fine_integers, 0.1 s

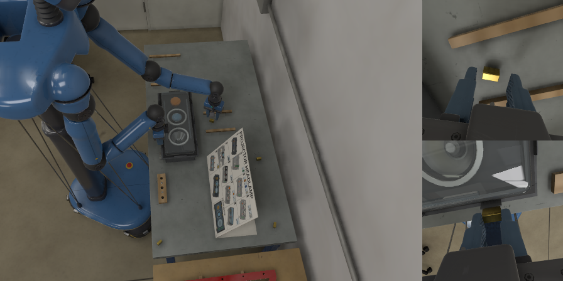R 326 -82 135, 1 0 -100, 0 -100 0, 23. L 610 94 50, -1 -1 -100, 90 -44 0, 40. Base. Camera 382 -954 1587, 11 50 -86, 99 -13 6
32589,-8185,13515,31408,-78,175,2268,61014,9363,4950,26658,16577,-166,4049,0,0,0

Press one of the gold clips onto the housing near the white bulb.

32510,-7947,13231,31446,-98,78,0,60985,9328,4975,26655,16579,-161,4049,3,-1,-1
